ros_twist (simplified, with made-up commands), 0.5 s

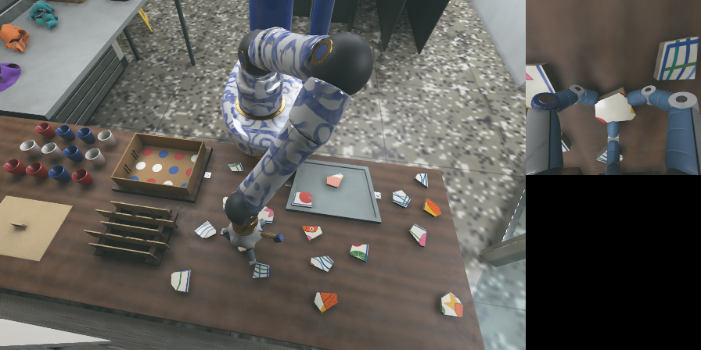R 465 24 3, 0 -2 -100, 82 -58 1, 43, tips 0 -30 133, 25 14 132, -26 15 132. Base. Camera 684 108 753, -52 -8 -85, -15 99 0

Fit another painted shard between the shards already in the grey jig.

twist: {linear: {x: -0.053, y: 0.055, z: 0.069}, angular: {x: -0.01, y: 0.01, z: 0.34}}
gripper: {position: 0.028}
thumb: {thumb_x: 0.000, thumb_y: 0.000, thumb_z: 0.000}
index: {index_x: 0.000, index_y: 0.000, index_z: 0.000}
middle: {middle_x: 0.000, middle_y: 0.000, middle_z: 0.000}
cmd_vel: {linear: {x: 0.000, y: 0.000}, angular: {z: 0.000}}
